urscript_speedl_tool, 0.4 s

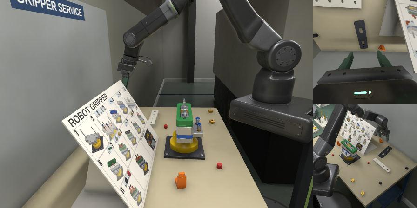R -158 216 886, -29 96 -1, 2 0 -100, 72. Base. Camera 1201, -1 32 95, 100 3 0

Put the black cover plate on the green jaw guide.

speedl(in_tool([-0.004, -0.042, 0.227, -0.02, -0.22, -0.08]), a=5)
rq_move(89)
set_base([0.000, 0.000, 0.000])
